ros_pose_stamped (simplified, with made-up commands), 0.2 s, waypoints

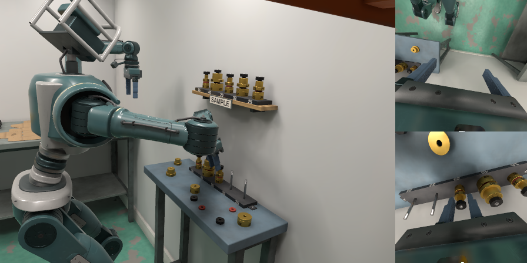R 515 -155 87, 34 2 -94, -6 100 0, 30. L 302 286 313, 0 0 -100, 0 100 0, 110. Base. Camera -48 -1029 494, 46 85 -25, 88 -47 6
right_pose: {position: {x: 0.5146, y: -0.1550, z: 0.0869}, orientation: {x: -0.030, y: 0.984, z: 0.007, w: 0.175}}
right_gripper: {position: 0.0297}
left_pose: {position: {x: 0.3020, y: 0.2861, z: 0.3130}, orientation: {x: 0.000, y: 1.000, z: 0.000, w: 0.000}}
left_gripper: {position: 0.1100}
base: {forward: 0.0000, left: 0.0000, turn_left: 0.000}

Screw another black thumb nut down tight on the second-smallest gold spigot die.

right_pose: {position: {x: 0.5150, y: -0.1553, z: 0.0863}, orientation: {x: -0.029, y: 0.985, z: 0.007, w: 0.173}}
left_pose: {position: {x: 0.3026, y: 0.2862, z: 0.3127}, orientation: {x: 0.000, y: 1.000, z: 0.000, w: 0.000}}
base: {forward: 0.0000, left: 0.0001, turn_left: 0.000}
